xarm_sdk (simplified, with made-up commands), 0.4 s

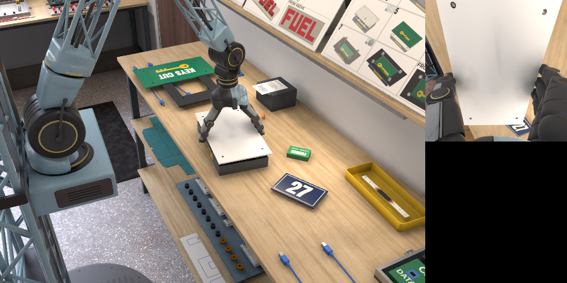R 581 82 68, 5 -1 -100, 99 -11 5, 152, tips 0 -96 174, 30 93 176, 0 94 176, -30 94 176. Camera 98 -1019 869, 29 77 -57, 93 -37 -2
arm.set_servo_cartesian([581.2, 81.9, 68.3, 177.0, 0.0, 83.9])
arm.set_gripper_position(850)
arm.move_thumb(0.0, -96.1, 173.7)
arm.move_index(30.3, 93.5, 175.8)
arm.move_middle(0.0, 93.6, 176.1)
arm.move_ring(-30.3, 93.6, 175.8)

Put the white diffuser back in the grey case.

arm.set_servo_cartesian([580.7, 82.4, 68.1, 177.1, 0.1, 84.0])
arm.set_gripper_position(844)
arm.move_thumb(0.0, -62.5, 183.6)
arm.move_index(30.3, 76.4, 181.3)
arm.move_middle(0.0, 75.4, 182.2)
arm.move_ring(-30.3, 74.0, 182.2)
